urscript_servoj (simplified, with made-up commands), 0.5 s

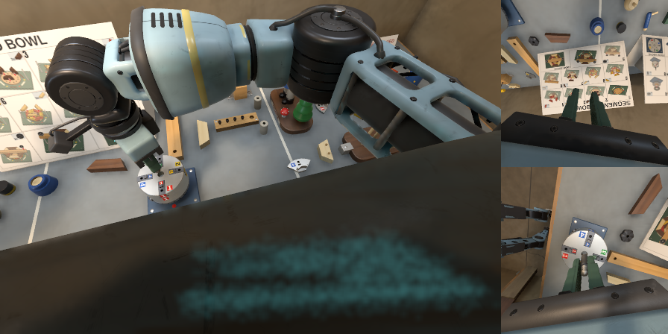R joints 100 -6 -90 82 87 -90 148, 391 120 149, 0 0 -100, 86 50 0, 13. L joints 147 77 -118 122 82 -72 25, 467 380 315, 58 -1 -82, 30 94 19, 21. Torso joints 493. Base. Head -15 60. Camera 110 -17 540, 48 -13 -87, -26 -97 0
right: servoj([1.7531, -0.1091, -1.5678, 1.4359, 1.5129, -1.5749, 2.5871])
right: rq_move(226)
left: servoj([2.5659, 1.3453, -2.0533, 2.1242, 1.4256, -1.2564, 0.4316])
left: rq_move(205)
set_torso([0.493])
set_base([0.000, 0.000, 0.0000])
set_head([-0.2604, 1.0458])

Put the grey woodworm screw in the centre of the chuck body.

right: servoj([1.7345, -0.1063, -1.5817, 1.4337, 1.4965, -1.5605, 2.5832])
right: rq_move(254)
set_base([0.000, 0.000, 0.0002])
